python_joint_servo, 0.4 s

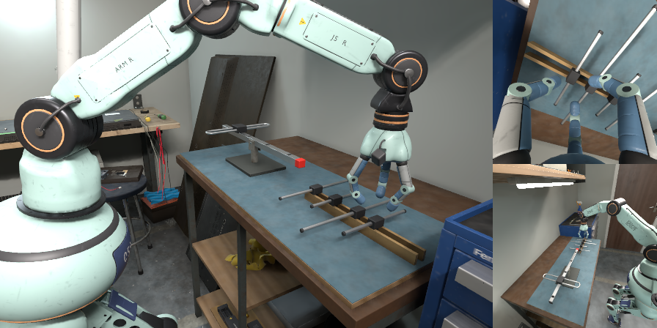R joints 14 41 65 3 66 -124, 587 -149 104, -1 0 -100, -32 95 1, 50, tips 0 -33 147, 29 16 146, -28 16 147. Torso joints 230. Base. Camera 215 -677 396, 17 92 -35, 98 -18 0
arm.servo_j([0.245, 0.709, 1.126, 0.047, 1.151, -2.159])
arm.gripper.move(0.050)
arm.move_thumb(0.000, -0.033, 0.147)
arm.move_index(0.029, 0.016, 0.146)
arm.move_middle(-0.028, 0.016, 0.147)
torso.move(0.230)
base.move(0.000, 0.000, 0.000)

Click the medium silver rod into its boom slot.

arm.servo_j([0.256, 0.724, 1.107, 0.045, 1.150, -2.167])
arm.move_middle(-0.029, 0.016, 0.147)
